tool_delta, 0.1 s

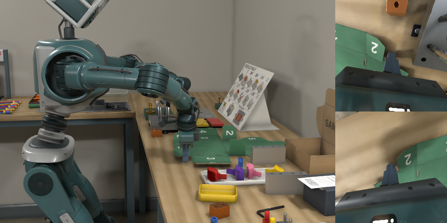R 64 516 1582, -1 98 22, 0 -22 98, 0. L 63 516 1956, 0 98 -21, 0 21 98, 0. Base. Camera 1386, 0 21 98, 100 0 0

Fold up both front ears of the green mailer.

R499501502505500500501 L500500501505500500500 B500500500
